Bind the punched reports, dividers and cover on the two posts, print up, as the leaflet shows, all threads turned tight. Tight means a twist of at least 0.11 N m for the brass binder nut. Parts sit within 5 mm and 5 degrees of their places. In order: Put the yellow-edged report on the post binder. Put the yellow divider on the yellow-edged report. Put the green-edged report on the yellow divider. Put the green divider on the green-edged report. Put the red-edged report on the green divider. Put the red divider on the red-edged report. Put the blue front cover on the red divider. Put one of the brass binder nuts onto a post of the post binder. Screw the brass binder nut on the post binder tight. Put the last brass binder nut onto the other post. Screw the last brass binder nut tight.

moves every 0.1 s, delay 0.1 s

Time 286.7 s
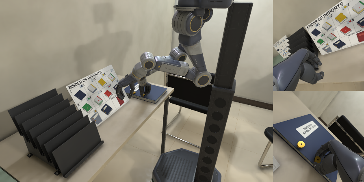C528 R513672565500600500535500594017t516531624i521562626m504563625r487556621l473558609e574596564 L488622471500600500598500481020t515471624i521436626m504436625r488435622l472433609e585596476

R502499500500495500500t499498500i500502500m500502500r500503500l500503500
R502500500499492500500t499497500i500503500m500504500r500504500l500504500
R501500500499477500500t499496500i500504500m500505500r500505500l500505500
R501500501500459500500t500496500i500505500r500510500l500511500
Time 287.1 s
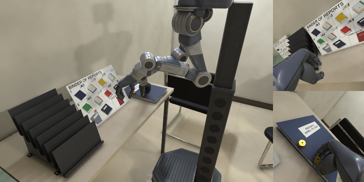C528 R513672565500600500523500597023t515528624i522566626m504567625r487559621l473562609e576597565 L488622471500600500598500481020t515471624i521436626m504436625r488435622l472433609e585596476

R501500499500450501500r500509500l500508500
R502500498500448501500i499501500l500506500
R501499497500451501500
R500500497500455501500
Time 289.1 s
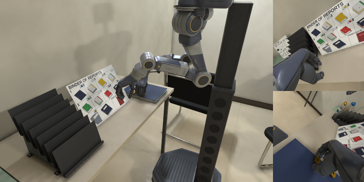C528 R514671565500600500470500405025t515527624i521567626m504566625r487567621l472569610e589600570 L488622471500600500598500481020t515471624i521436626m504436625r488435622l472433609e585596476

R502500499500493500500t500504500i500494500m500496500r500496500l500495500
R502499499500496500500t499500500i500498500m500499500r500494500l500494500
R501499499500502500500t500506498i500497499m500499499r500494500
R500500499500510500500t501509497i500496498m500498498
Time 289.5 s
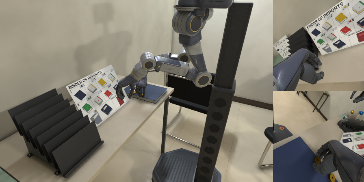C528 R514671565500600500475500403020t515529624i521563625m504563625r487560621l472562610e588600571 L488622471500600500598500481020t515471624i521436626m504436625r488435622l472433609e585596476

R501500499500522500500t501508498m500499499
R501500499500533500500t501508498m500498499
R500499499500543500500t501510498i500496499
R500499499500550500500t502511497i500495499m501497499
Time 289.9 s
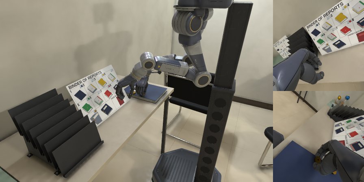C528 R514672565500600500434500425017t515530624i521562625m504563625r487559621l472561610e599603562 L488622471500600500598500481020t515471624i521436626m504436625r488435622l472433609e585596476

R500499499500549500500t502513496i499494498m501496499
R500500499501543500500t502514496i499493498
R500500499501539500500t502513496m500495498
R500500500501535500500
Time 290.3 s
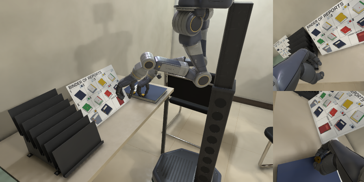C528 R514672565501600500403501475016t515532623i521563625m504564625r487559621l472561610e609603554 L488622471500600500598500481020t515471624i521436626m504436625r488435622l472433609e584596476

R500500500500532500500
R500499499500530500500i500492497
R501499500500530500500
R501500500500530500500
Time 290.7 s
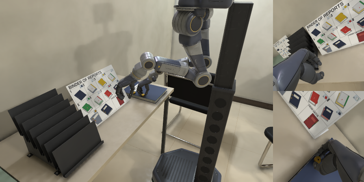C528 R514672564501600500403501522016t515532623i521562625m504564625r487559621l472561610e614602552 L488622471500600500598500481020t515471624i521436626m504436625r488435622l472433609e584597475

R500500500500531500500
R500499500500531500500
R501499500500535500500
R501500500500540500500
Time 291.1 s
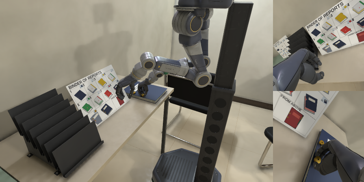C528 R514672564501600499423501563016t515532623i522563625m504564625r487559621l472561610e612602555 L488622471500600500598500481020t515471624i521436626m504436625r488435622l472433609e584596476

R501500501500545500500
R501500502500550500500
R501499502500554500500
R501499502500555500500
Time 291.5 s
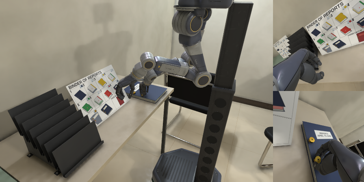C528 R513672565500600500481500598016t516532623i522562624m504563625r487559621l472561610e594602565 L488622471500600500598500481020t515471624i521436626m504436625r488435622l472433609e584596476

R502499501500546499500
R502499500499526499500
Rt501514496i499493498m500495499l500499500
hold
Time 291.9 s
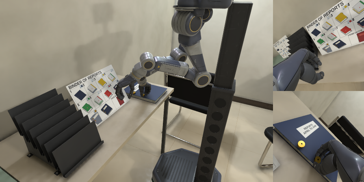C528 R513672565500600500534500594016t516531623i521562624m504563625r487559621l472561610e574597563 L487622471500600500598500481020t515471624i521436626m504436625r488435622l472433609e585596476

hold
R502499500500498500500t501508498i500495499m500497499e500499504
R502499500500496500500t500501500i500499500m500500499
R502499500500495500500t499499500i500501500m500502500r500501500l500502500
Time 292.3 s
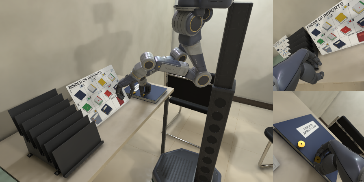C528 R513672565500600500533500595017t517531624i521563625m504563625r487559621l472560609e574597564 L488622471500600500598500481020t515471624i521436626m504436625r488435622l472433609e585596476

R502500500500492500500t499498500i500502500m500503500r500503500l500504500
R502500500500476500500t499497499i500503499m500504500r500504500l500505500
R502500500500458500500l500503500
R502500499499449500500i500501500
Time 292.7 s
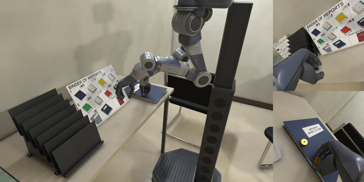C528 R514672565500600500506500600024t516527624i521565624m504567625r487562621l472565610e579598566 L488622471500600500598500481020t515471624i521436626m504436625r488435622l472433609e585596476

R501500498500448500500m500501500r500503500l500502500
R501499498500452501500t500499501i500501501m500501500r500506500l500507500
R501499498500456501500t499499501i500502500r500506500l500506500
R500499498500460501500i500502500
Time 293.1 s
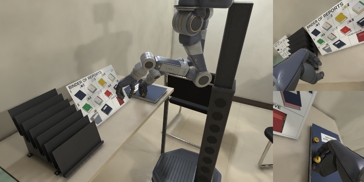C528 R514672565501600499432502573027t516526624i521567625m504568625r487568621l472571610e608603558 L488622471500600500598500481020t515471624i521436626m504436625r488435622l472433609e584596476

R500499499500465501500
R501499501500468501500
R501499501500469501500t500499500
R502500501501470501500
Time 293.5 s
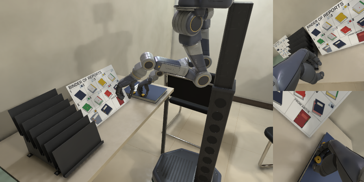C528 R514672564501600499407502536028t515526624i521568625m504568625r487569621l472572610e614602551 L488622471500600500598500481020t515471624i521436626m504436625r488435622l472433609e584596476

R502499501501470501500
R501499500500470501500
R501499499500468500500
R501500499500464500500
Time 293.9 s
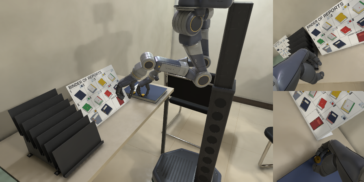C528 R514672565500600500400500492028t515525624i521568625m504568625r487569621l472572610e613602551 L488622471500600500598500481020t515471624i521436626m504436625r488435622l472433609e584596476

R501499499500461501500
R501499500500456501500
R501499500500451500500
R501499501500448500500
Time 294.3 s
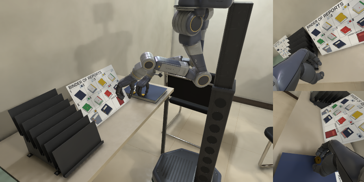C528 R514672565500600500423500436029t515525624i521568625m504568625r487569621l472572610e605603558 L488622471500600500598500481020t515471624i521436626m504436625r488435622l472433609e584596476

R501500501500450500500t500503500i500499500m500497500r500497500l500497500
R501500501500466500500t500504500i500497500m500496500r500496500l500495500
R501499500500484500500t500504500m500496500r500496500l500495500
R502499499500493499500t500504500i500497500m500496500r500496500l500495500
